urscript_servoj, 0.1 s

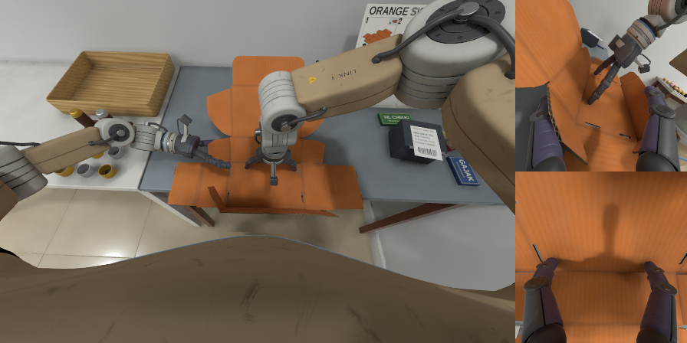R joints 94 -10 -116 89 -65 -6 99, 363 -25 815, 17 0 -99, 1 100 0, 126, tips 0 -75 145, 0 74 146. L joints 47 43 -72 80 -35 47 153, 372 100 877, -6 -98 -17, -84 -4 54, 126, tips 0 75 146, 0 -73 147. Torso joints 489. Base. Head 3 63. Camera 85 5 1337, 45 2 -89, 4 -100 0
servoj([1.6492, -0.1720, -2.0212, 1.5483, -1.1393, -0.1071, 1.7325]) # right
rq_move(0) # right
set_thumb([0.000, -0.075, 0.145]) # right
set_index([0.000, 0.074, 0.146]) # right
servoj([0.8198, 0.7500, -1.2490, 1.3884, -0.6195, 0.8170, 2.6673]) # left
rq_move(0) # left
set_thumb([0.000, 0.075, 0.146]) # left
set_index([0.000, -0.073, 0.147]) # left
set_torso([0.489])
set_base([0.000, 0.000, 0.0000])
set_head([0.0440, 1.1027])

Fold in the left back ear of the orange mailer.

servoj([1.6363, -0.1752, -2.0310, 1.5357, -1.1322, -0.1145, 1.7320]) # right
rq_move(20) # right
set_thumb([0.000, -0.064, 0.149]) # right
set_index([0.000, 0.062, 0.150]) # right
servoj([0.7658, 0.8181, -1.2292, 1.5445, -0.5773, 0.7417, 2.5913]) # left
rq_move(22) # left
set_index([0.000, -0.060, 0.151]) # left
set_base([0.000, 0.000, -0.0001])
